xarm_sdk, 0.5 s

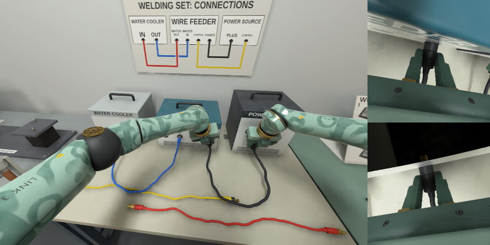R 612 -307 80, 36 -3 -93, -10 -100 0, 22. L 632 -115 81, 36 -35 -86, -11 -94 34, 22. Base. Camera 172 0 526, 81 0 -59, 0 -100 0
right.set_servo_cartesian([612.4, -306.6, 79.7, -179.7, -21.2, -5.7])
right.set_gripper_position(168)
left.set_servo_cartesian([631.7, -115.3, 81.2, 158.7, -21.9, 1.8])
left.set_gripper_position(167)
base.move(0.0, 0.0, 0.0)

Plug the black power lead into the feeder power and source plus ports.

right.set_servo_cartesian([611.0, -306.8, 79.9, -179.7, -21.4, -5.7])
right.set_gripper_position(284)
left.set_servo_cartesian([629.4, -115.5, 81.4, 158.7, -22.1, 1.9])
left.set_gripper_position(283)
base.move(-0.3, 0.0, 0.0)
